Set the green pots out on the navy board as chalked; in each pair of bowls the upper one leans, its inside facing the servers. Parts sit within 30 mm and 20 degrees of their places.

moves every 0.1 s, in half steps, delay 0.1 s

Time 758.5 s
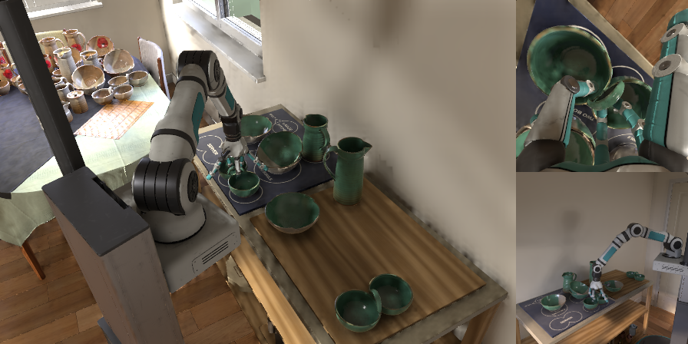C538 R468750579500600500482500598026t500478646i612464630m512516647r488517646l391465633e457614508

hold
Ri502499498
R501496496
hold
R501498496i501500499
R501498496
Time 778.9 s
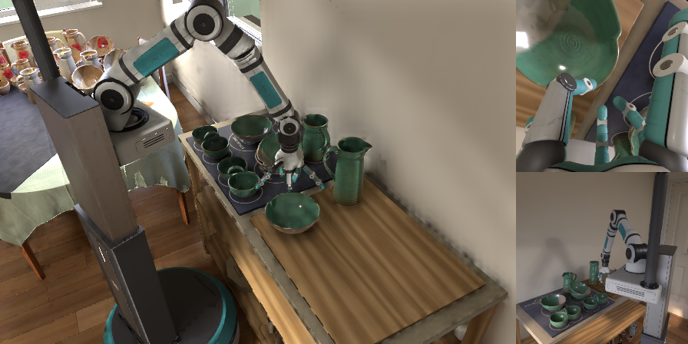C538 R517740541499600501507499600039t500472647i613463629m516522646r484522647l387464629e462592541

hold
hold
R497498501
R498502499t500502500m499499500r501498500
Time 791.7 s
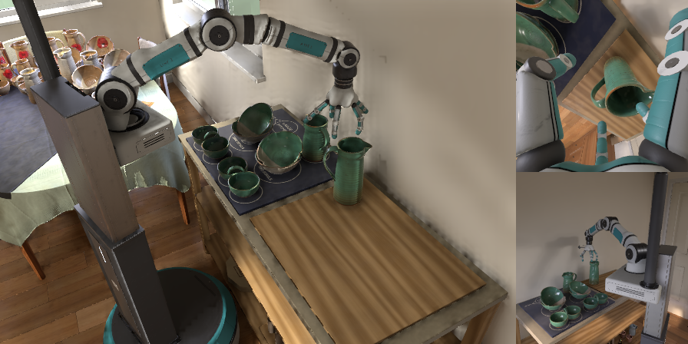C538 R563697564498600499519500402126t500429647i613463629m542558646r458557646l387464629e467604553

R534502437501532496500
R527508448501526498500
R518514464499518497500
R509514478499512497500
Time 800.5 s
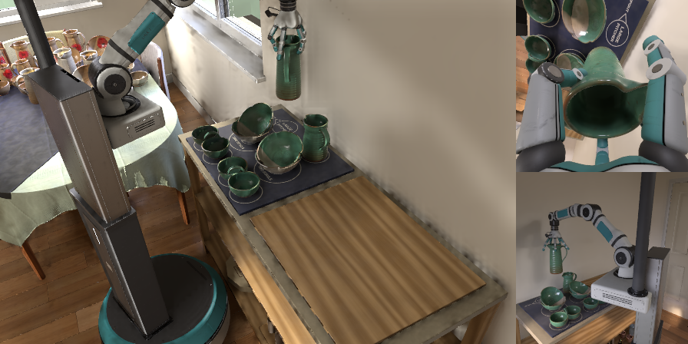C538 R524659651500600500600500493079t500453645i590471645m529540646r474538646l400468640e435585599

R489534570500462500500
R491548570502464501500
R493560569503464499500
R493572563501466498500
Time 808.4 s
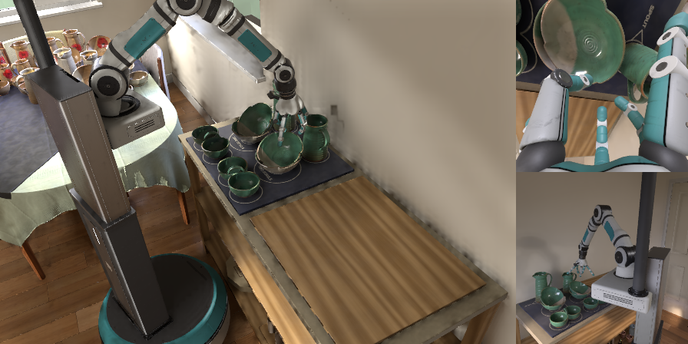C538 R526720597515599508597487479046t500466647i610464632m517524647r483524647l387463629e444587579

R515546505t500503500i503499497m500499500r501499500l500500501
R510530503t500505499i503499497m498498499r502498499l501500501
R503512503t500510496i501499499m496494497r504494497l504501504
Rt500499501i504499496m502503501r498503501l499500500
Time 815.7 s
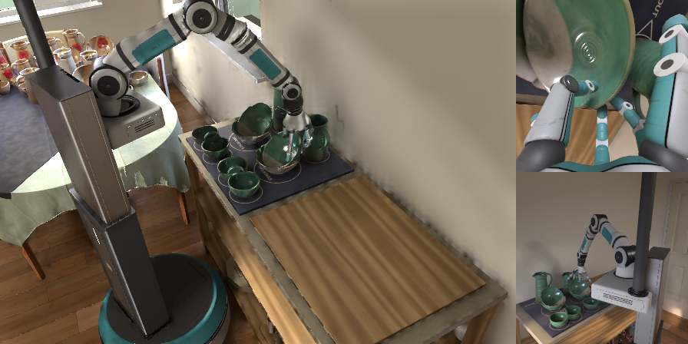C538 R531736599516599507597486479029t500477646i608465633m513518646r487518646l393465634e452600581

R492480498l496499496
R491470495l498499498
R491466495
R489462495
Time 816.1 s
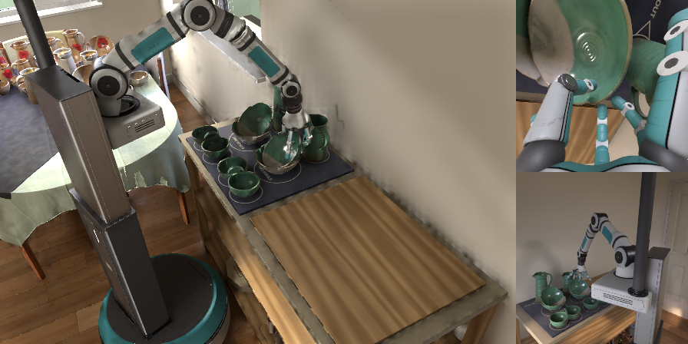C538 R531732598516599507597486479035t500474646i612464629m515520646r485521646l392465634e451597580

R487456494
R476446488499500504500l496499497
R458436481498500508500
R445430475497500510500
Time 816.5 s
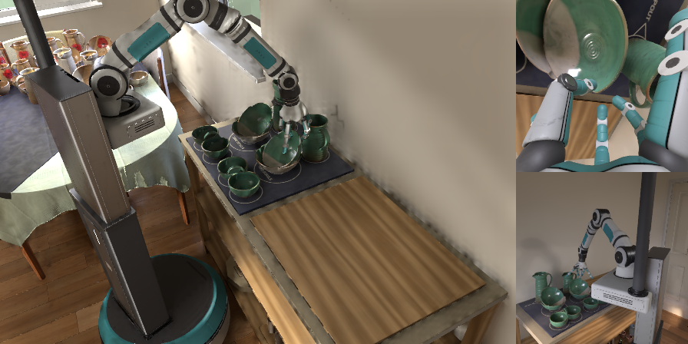C538 R528723597515599507597487479036t500474646i612463629m515521646r485521646l392465634e446590579

R438428470495500509500l497499497
R437428468495500511500
R436428470495500511500
R441434473495500511500
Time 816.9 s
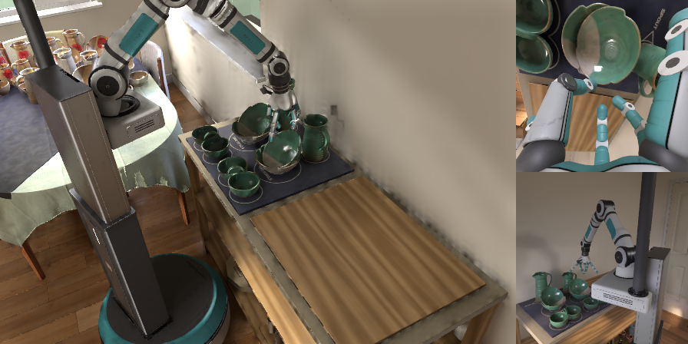C538 R515708591508600504597493479036t500474646i612463629m515521646r485521646l388463630e435577576

R449442476497500510500
R460452479498500508500
R469464484498500508500
R478478489
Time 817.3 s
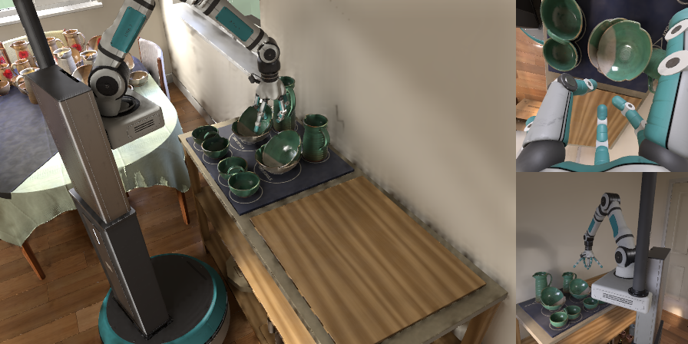C538 R504695585502600501598498479036t500474646i612463629m515521646r485521646l387463629e425568573

R489490495
hold
hold
hold
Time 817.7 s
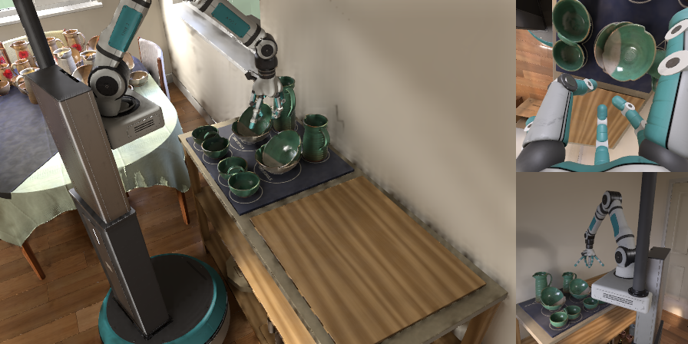C538 R501693584500600501598500479036t500474646i612463629m515521646r485521646l387463629e423566572

hold
hold
hold
hold
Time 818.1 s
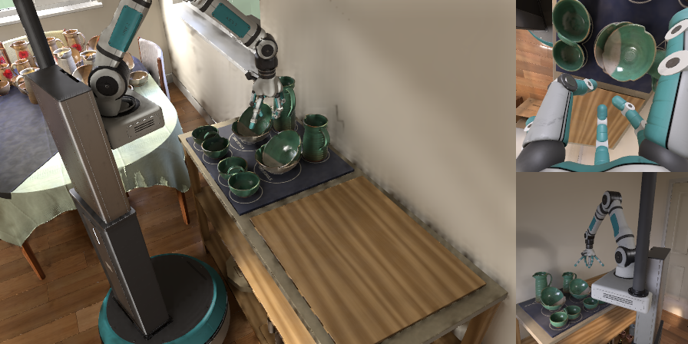C538 R501693584500600501598500479036t500474646i612463629m515521646r485521646l387463629e423566572

hold
hold
hold
hold
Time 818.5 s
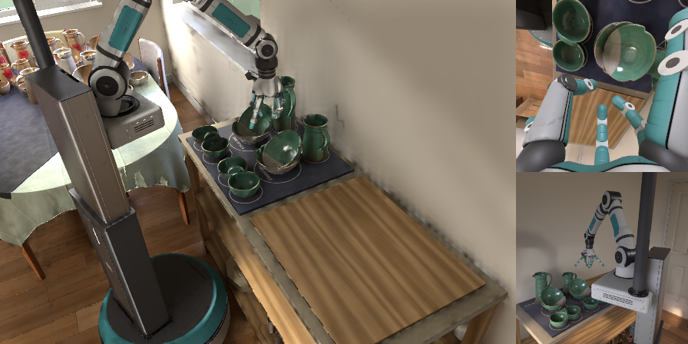C538 R501693584500600501598500479036t500474646i612463629m515521646r485521646l387463629e423566572

done
